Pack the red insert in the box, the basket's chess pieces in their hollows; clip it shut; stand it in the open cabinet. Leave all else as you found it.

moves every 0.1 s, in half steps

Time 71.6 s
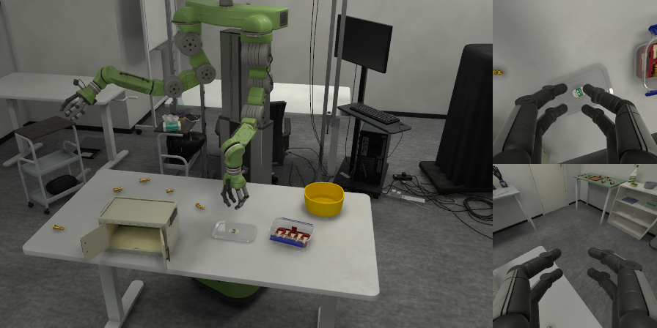C528 R301684721436554445435500576040t518472647i518528646m482528647r482472646e412671779 L491755644503600501581498441023t518519647i518481647m482481647r482519647e510686718

L397500554501508502500
L398500556502508503500
L400500559502510503500
L401500561501508502500
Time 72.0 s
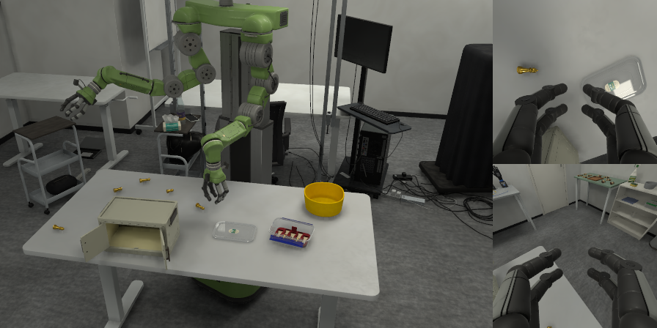C528 R301684721436554445435500576040t518472647i518528646m482528647r482472646e412671779 L467755656503600501577499436023t518519647i518480647m482481647r482519647e507685720

L405500567503508501500
L412500575503510501500
L420500582503510501500
L424500589501510502500
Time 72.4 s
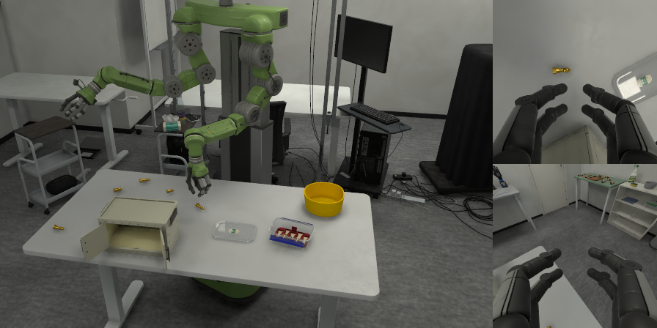C528 R301684721436554445435500576040t518472647i518528646m482528647r482472646e412671779 L449755670504600501573498431023t518519647i518480647m482481647r482519647e504684721

L429500593502510503500
L434500597504510502500
L439504598503510501500
L438510596503510501500
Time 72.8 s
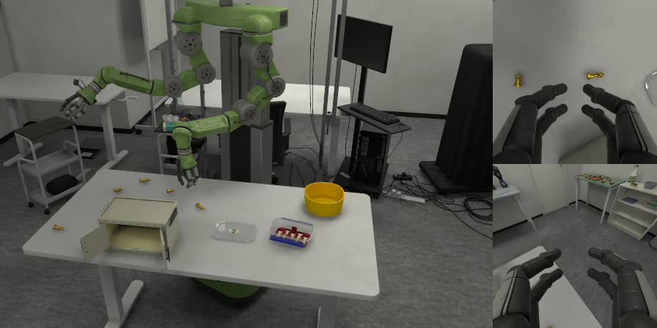C528 R301684721436554445435500576040t518472647i518528646m482528647r482472646e412671779 L435755689504600502568499426023t518519647i518480647m482481647r482519647e501683723

L436522593503510501500
L436534589503510501500
L434546582503510501500
L434554575503510501500
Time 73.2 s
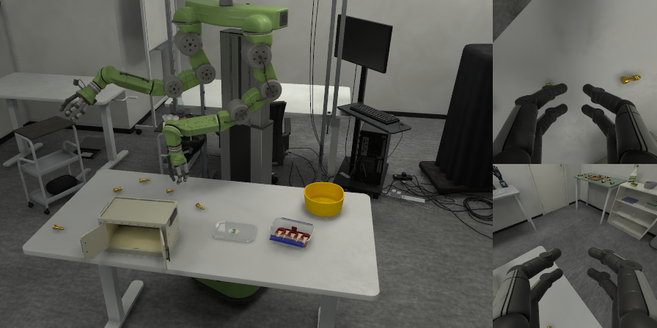C528 R301684721436554445435500576040t518472647i518528646m482528647r482472646e412671779 L422761707505600502562499422023t518519647i518481647m482481647r482519647e492684724

L443550563504508502500
L457540549502506503500
L477522527501504502500
hold
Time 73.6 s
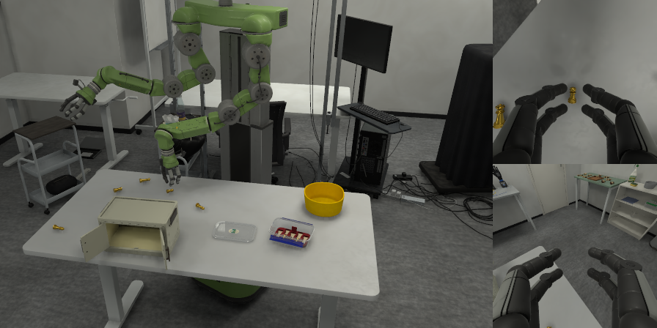C528 R301684721436554445435500576040t518472647i518528646m482528647r482472646e412671779 L413770717505600503559499419023t518519647i518480647m482481647r482519647e482684725

hold
L503498501
hold
hold
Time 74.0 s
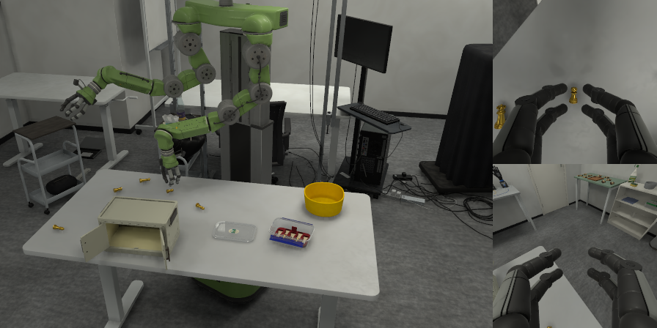C528 R301684721436554445435500576040t518472647i518528646m482528647r482472646e412671779 L412770717505600503558500419023t518519647i518480647m482481647r482519647e482684725

hold
L504528502499504503500
L506554506499508503500
L508558505
